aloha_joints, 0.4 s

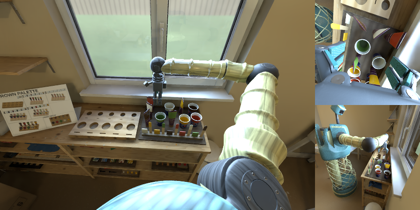R joints 107 75 74 118 94 89 -7, 613 -423 239, 0 0 -100, 76 -65 0, 112. Torso joints 666. Base. Head -37 42. Camera 118 -51 741, 60 -44 -67, -60 -80 0
[1.875, 1.313, 1.300, 2.058, 1.647, 1.561, -0.126, 1.00, 0.666, 0.000, 0.000, 0.000, -0.638, 0.733]

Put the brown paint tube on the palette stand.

[1.889, 1.296, 1.307, 2.060, 1.664, 1.573, -0.117, 1.00, 0.666, 0.000, 0.000, 0.000, -0.639, 0.732]
